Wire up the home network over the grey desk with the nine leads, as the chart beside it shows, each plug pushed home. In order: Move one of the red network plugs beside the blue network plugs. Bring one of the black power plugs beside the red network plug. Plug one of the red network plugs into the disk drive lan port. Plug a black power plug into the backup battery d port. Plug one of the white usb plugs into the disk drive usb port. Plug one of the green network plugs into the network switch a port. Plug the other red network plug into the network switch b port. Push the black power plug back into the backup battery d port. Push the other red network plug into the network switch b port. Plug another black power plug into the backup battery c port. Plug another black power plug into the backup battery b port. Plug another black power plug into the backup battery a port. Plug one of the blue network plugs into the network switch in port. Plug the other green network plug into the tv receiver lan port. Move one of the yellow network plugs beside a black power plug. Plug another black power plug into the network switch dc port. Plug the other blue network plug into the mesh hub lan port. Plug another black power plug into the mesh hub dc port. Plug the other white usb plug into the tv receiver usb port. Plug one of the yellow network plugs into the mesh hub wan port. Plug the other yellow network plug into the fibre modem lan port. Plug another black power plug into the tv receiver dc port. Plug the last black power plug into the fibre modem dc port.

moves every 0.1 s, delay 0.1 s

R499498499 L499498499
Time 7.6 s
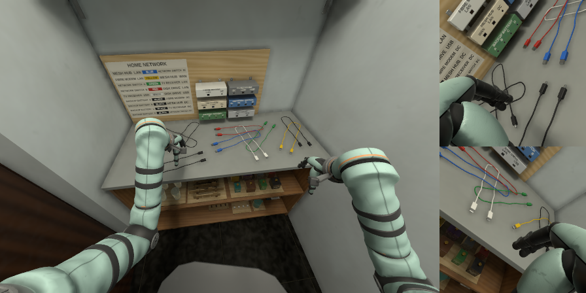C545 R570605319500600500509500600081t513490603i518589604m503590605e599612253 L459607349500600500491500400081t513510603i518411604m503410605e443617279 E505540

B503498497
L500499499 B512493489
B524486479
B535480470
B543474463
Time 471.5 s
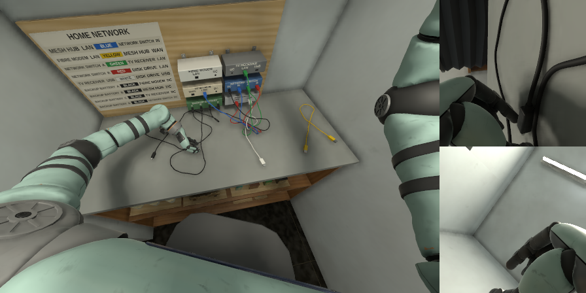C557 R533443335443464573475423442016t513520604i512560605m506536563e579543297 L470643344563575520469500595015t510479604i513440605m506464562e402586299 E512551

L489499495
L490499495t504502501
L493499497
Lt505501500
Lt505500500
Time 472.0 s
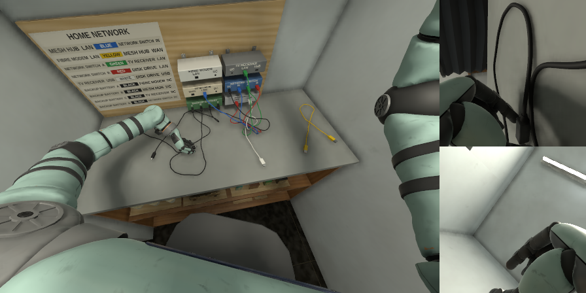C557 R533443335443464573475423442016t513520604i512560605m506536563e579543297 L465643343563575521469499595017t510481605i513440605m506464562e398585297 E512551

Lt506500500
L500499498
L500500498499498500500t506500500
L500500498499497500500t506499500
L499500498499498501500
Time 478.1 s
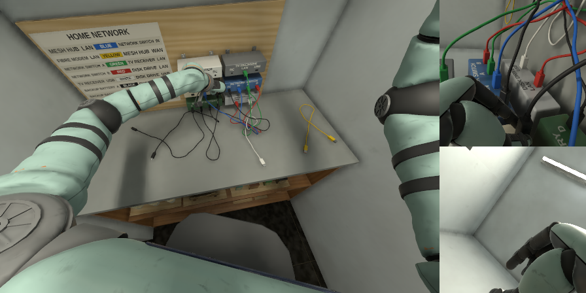C557 R533443335443464573475423442016t513520604i512560605m506536563e579543297 L494608393486580558403500476001t512470605i513451605m506462553e421568317 E512551

L500498501
L499498501
L499499501
L499499500505500501500
L500499499509500502500
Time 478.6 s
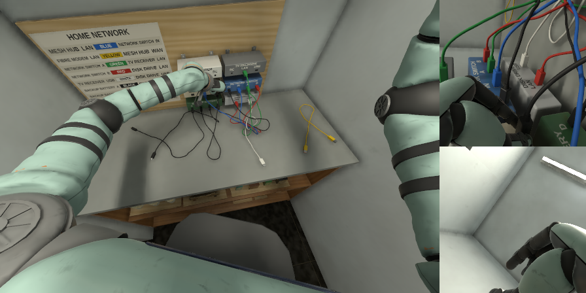C557 R533443335443463573475423442016t513520604i512560605m506536563e579543297 L493608395486580559403500477001t513470605i513451605m506462553e421568317 E512551

L499500499510500502500
L499500498510500501500
L500499499507500501500
L500498499
hold
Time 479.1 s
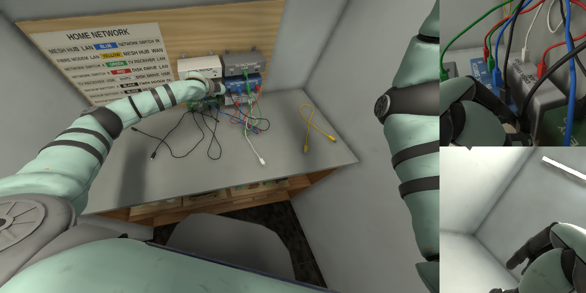C557 R533443335443464573475423442016t513520604i512560605m506536563e579543297 L494608395484569570403501477001t513470605i513451605m506462553e420572315 E512551

hold
L499498501t502486495i502513495
L498499502t503479492i504519492
L497499502t503478491i504520491
L497499503t502478491i504521491
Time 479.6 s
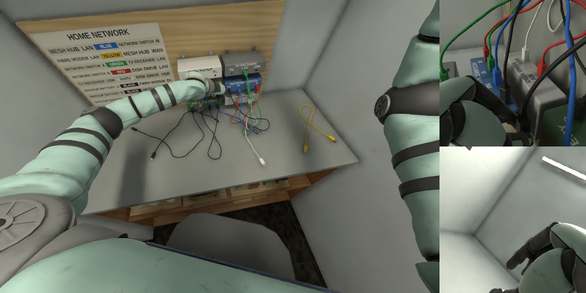C557 R533443335443463573475423442016t513520604i512560605m506536563e579543297 L493609395484569570403501477000t514470604i513451605m506462553e420572316 E512551

hold
hold
hold
L498499501
L499499500
L500498499t500480491i504522490
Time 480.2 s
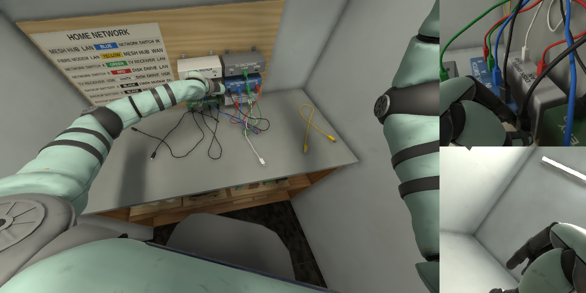C557 R533443335443463573475423442016t513520604i512560605m506536563e579543297 L493609395484569570403501477000t514469604i514450606m506462553e420572316 E512551

L501498499
L500498499
hold
hold
Lt500484494i503517493
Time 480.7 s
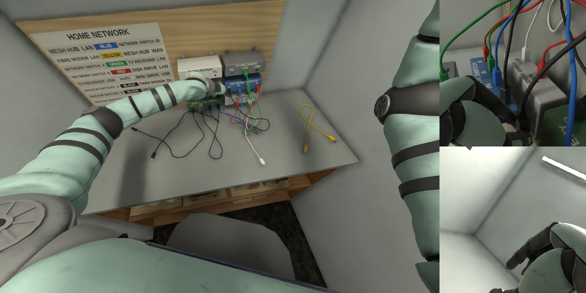C557 R533443335443464573475423442016t513520604i512560605m506536563e579543297 L494608395484569570403501477000t514469604i513451606m506462553e420572316 E512551

Lt500495498i501506498
Lt500501500i500499500
Lt500501500i500499500
Lt500501500i500498500
Lt500502500i500498500
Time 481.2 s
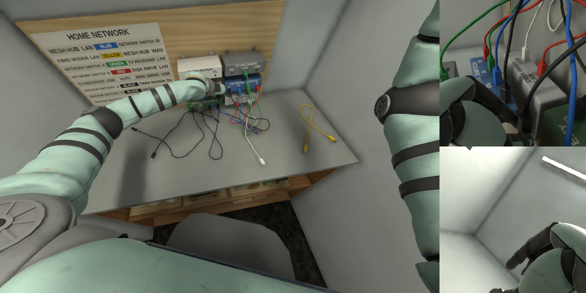C557 R533443335443464573475423442016t513520604i512560605m506536563e579543297 L494608395484569570403501477003t514471605i513449606m506462553e420572315 E512551

Lt500506500i500495500m500500501
Lt499509500i499492500m500501504
Li500494500
Lm500501506
Lm499500505
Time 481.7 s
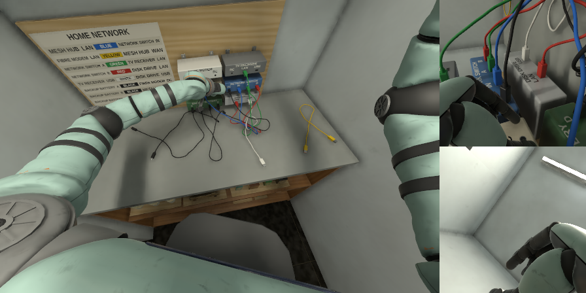C557 R533443335443464573475423442016t513520604i512560605m506536563e579543297 L494608395484569570403501477015t513480605i513441606m506464557e420572315 E512551

Lm499500505
L501497498m500500502
L502491494m500500501
L502484489
L503479481
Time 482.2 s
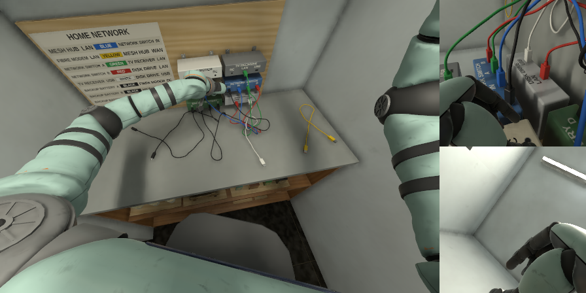C557 R533443335443464573475423442016t513520604i512560605m506536563e579543297 L494606393484569570403501477016t513481605i513440606m505464562e420572315 E512551

L505476475
L504479478m500500501
L503486483
L501492491
hold
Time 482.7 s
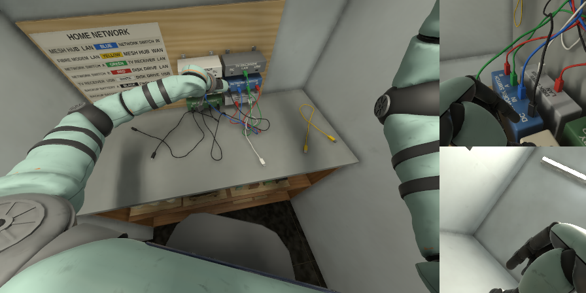C557 R533443335443463573475423442016t513520604i512560605m506536563e579543297 L496597383484569570403501477016t513481605i513440606m505464562e415569315 E512551

hold
hold
L500503504498501500500
L498509510496502499500
L497514515495503499500
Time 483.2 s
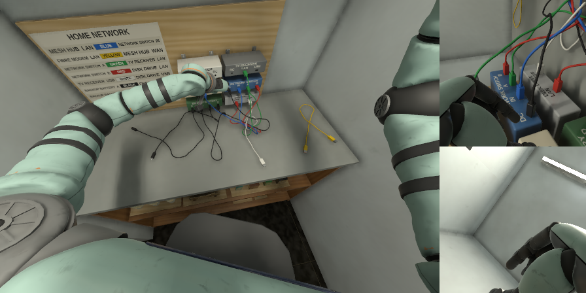C557 R533443335443464573475423442016t513520604i512560605m506536563e579543297 L496598385485571569402500478016t513481605i513440606m505464562e416568315 E512551

L496516518495503500500
L497514514497502500500
L498512508498502500500
L499509505
L499506503
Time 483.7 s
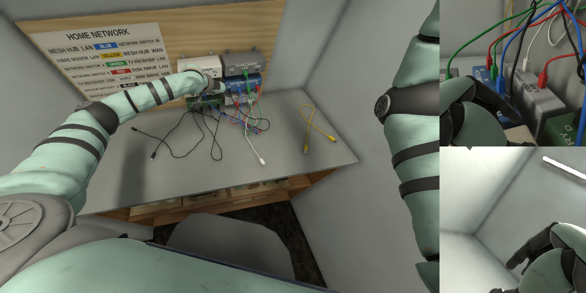C557 R533443335443464574475423442016t513520604i512560605m506536563e579543297 L494607393488576564402499482016t513481605i513440606m505464562e419569316 E512551

L500503500
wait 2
L500498499
Lt500497500i500504500
Lt500495500i500507500
L499498499501499499500t500495500
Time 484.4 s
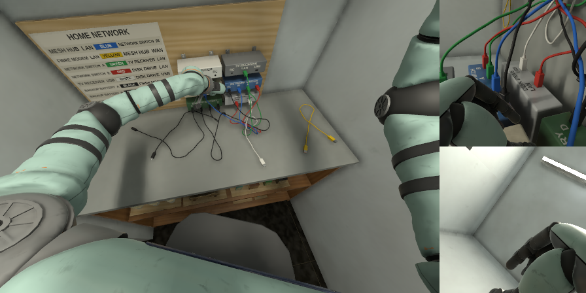C557 R533443335443464573475423442016t513520604i512560605m506536563e579543297 L494609394488576564402500482015t513480605i513441606m505464562e420569316 E512551

Lt500495500i500507499
Lt499496500i500507500
Lt499496500i500506500
Lt500495500i501506500
Lt500495500i501507499
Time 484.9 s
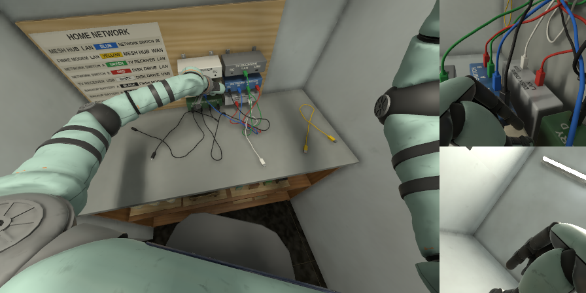C557 R533443335443464573475423442016t513520604i512560605m506536563e579543297 L494609394488575565402501481003t512473605i513451606m505464563e420570316 E512551

Lt500495500
Lt500495500
Lt500495500
Lt500497499i500502499
Lt501493498i501507498m500500499
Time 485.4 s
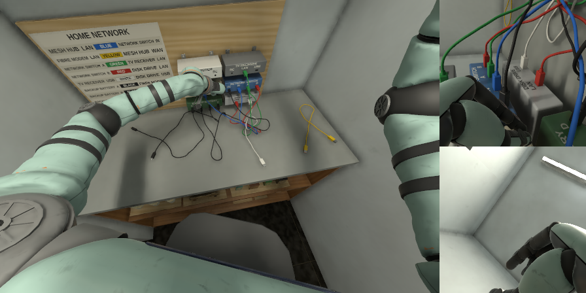C557 R533443335443464573475423442016t513520604i512560605m506536563e579543297 L494609394488575565402501481000t513467605i514457605m505464563e420570316 E512551

Lt501495498i501506498m500500497
L500499500
L499499501m500500497
L499498502m500500498
L499498502t501496499i501504499
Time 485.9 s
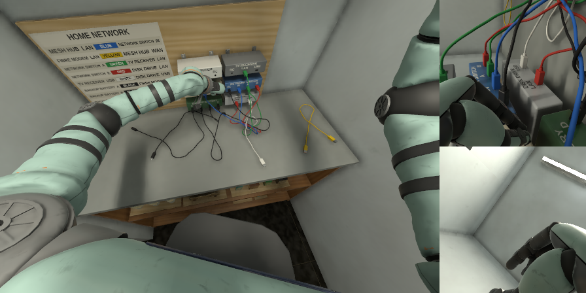C557 R533443335443464573475423442016t513520604i512560605m506536563e579543297 L493609394488575565402500481000t513467605i514458605m505464559e420570316 E512551

L499498502m500499499
L499498502
L499498502t500496498
L499498502
hold
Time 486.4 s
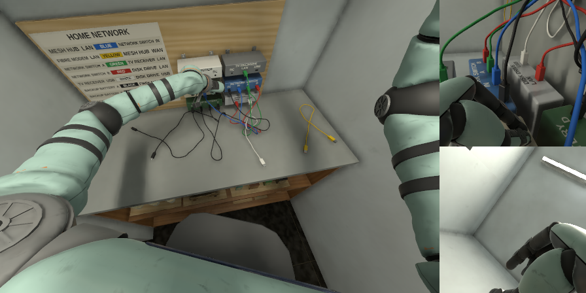C557 R533443335443464573475423442016t513520604i512560605m506536563e579543297 L493609396488575565402501481000t513467604i515458605m505463558e421569317 E512551

Li500503499
L500499499t500496499
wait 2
Lt500497499
L500498498
L500498497i501502499
hold
L501498498
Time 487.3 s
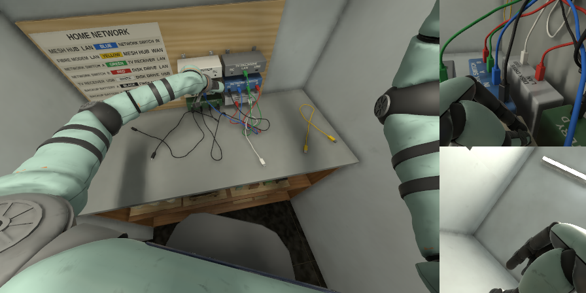C557 R533443335443464573475423442016t513520604i512560605m506536563e579543297 L493609396488575565402501481000t513468604i515459605m505463558e421569316 E512551

L501498498i500500499
hold
Li500499500m500500501
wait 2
Lt500497499
Li500499500
Lt500502499i500493501m500501501
Lt500510500i499484502m500501503
Lt500514500i498479501m500500503
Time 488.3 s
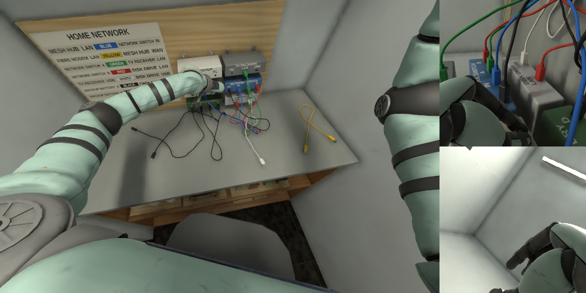C557 R533443335443464573475423442016t513520604i512560605m506536563e579543297 L493609396488575565402501481000t512469604i515459605m505463559e421569316 E512551

Li498483500m500500503
Lt500506500
Li499496499
hold
L500497497t500499500i500501500
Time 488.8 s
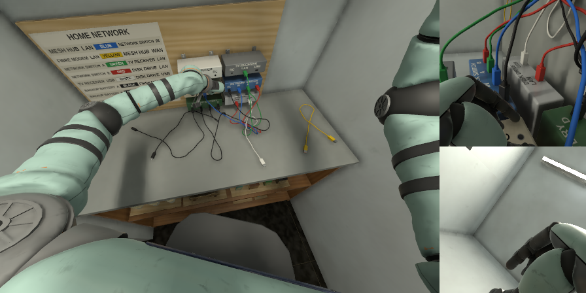C557 R533443335443464573475423442016t513520604i512560605m506536563e579543297 L493609396488575565402501481018t512482604i513439606m505464563e421569316 E512551

L501490494t500499500i500501500
L502483490
L504478481
L504476475
L504481477
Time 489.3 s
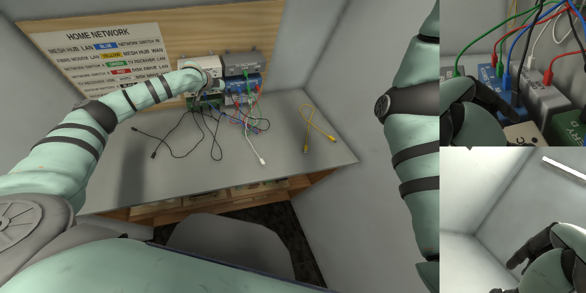C557 R533443335443464573475423442016t513520604i512560605m506536563e579543297 L494603391488575565402501481017t513481604i513440606m505464563e418567316 E512551

L503487483
L502493491
hold
Lt500499500
L500498499
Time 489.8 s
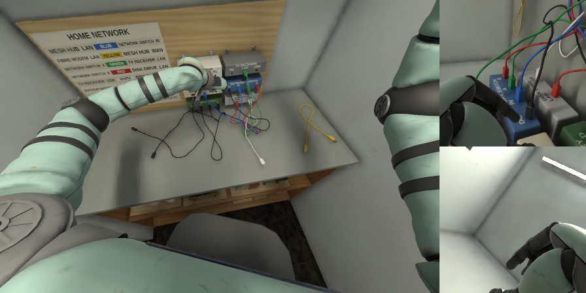C557 R533443335443464573475423442016t513520604i512560605m506536563e579543297 L495597385488575565402501481017t513481604i513440606m505464563e415565316 E512551

L500499497
L501501490
L502505481
L502508473
L502511467
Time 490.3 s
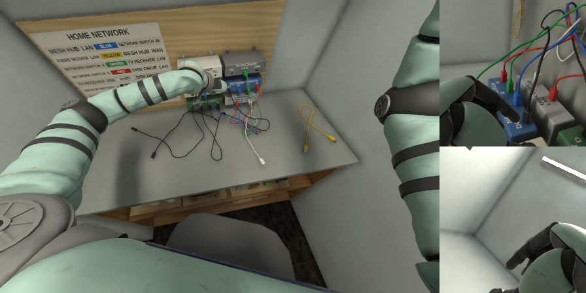C557 R533443335443464573475423442016t513520604i512560605m506536563e579543297 L496598380488575565402501481017t513481604i513440606m505464563e413567315 E512551

L503513466
L503516468
L503519474
L503519481
L503517486
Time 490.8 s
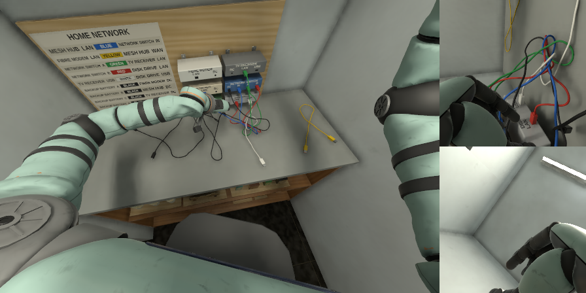C557 R533443335443464573475423442016t513520604i512560605m506536563e579543297 L497607364488575565402501481017t513481604i513440606m505464563e410575310 E512551

L502513491
L501506495
hold
hold
L500499500
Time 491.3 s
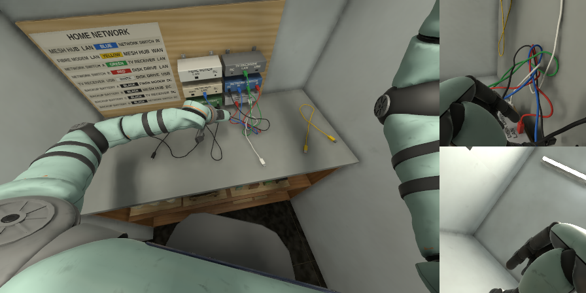C557 R533443335443464573475423442016t513520604i512560605m506536563e579543297 L498614360488575565402501481017t513481604i513440606m505464563e410579308 E512551

L499504503
L498510507
L497513509
L497514510
L497513509
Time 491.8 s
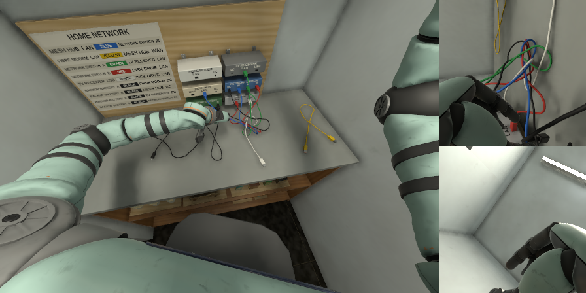C557 R533443335443464573475423442016t513520604i512560605m506536563e579543297 L497619364488575565402500481017t513481604i513440606m505464563e410581308 E512551

L498510507
L499505504
hold
hold
hold
Lt500496500i500506500
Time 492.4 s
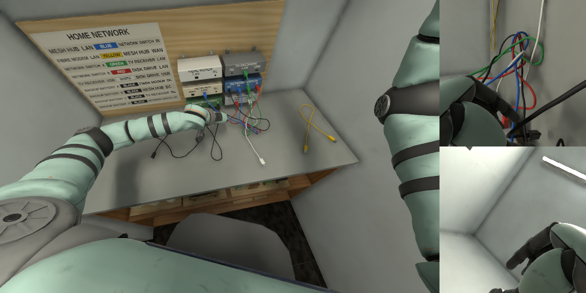C557 R533443335443464573475423442016t513520604i512560605m506536563e579543297 L496623367488575565402501481017t513481604i513440606m505464563e411582307 E512551

hold
Lt500496500i500506500
Lt500496500i500506500
Lt500496500i500506500
Lt500496500i500506500
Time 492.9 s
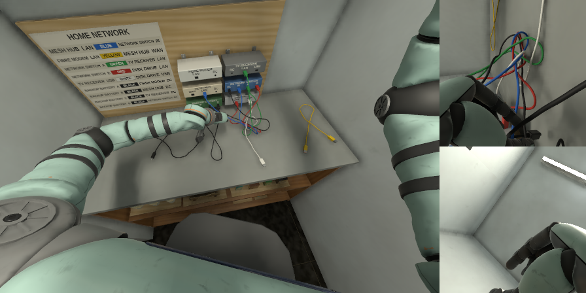C557 R533443335443464573475423442016t513520604i512560605m506536563e579543297 L496623367488575565402501481007t513475604i513448606m505464563e411582307 E512551

Lt500496500i501507499
L500497498t500496500i501506499
L500490498t500496500i501505499
L500482498t500496500
L501476498t500496500i501503499
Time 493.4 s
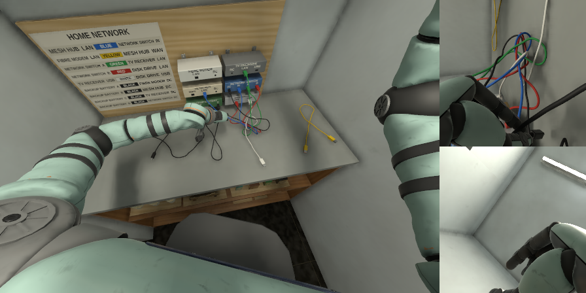C557 R533443335443464573475423442016t513520604i512560605m506536563e579543297 L496620366488575565402501481000t513469604i514456605m505464563e411581307 E512551

L501473498t499495500i500503499
L501472497t500495500
L501471497t500494500
L501471497t500494500i500498501
L502471497i500501500
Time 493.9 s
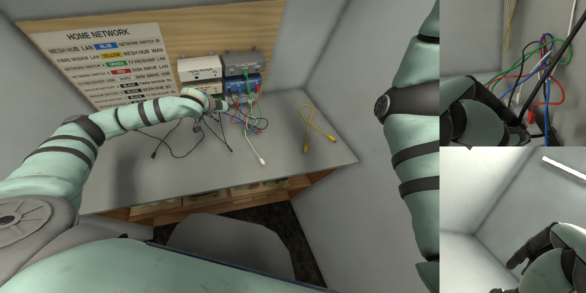C557 R533443335443464573475423442016t513520604i512560605m506536563e579543297 L496606366488575565402501481000t513465605i514456605m505464563e409574310 E512551

L501472497t501492497i501508498m500500499
L501473498t501486495i502514495m500500497
L501476498t502485495i503515495
L501482498m500500497
L501489498m500500497
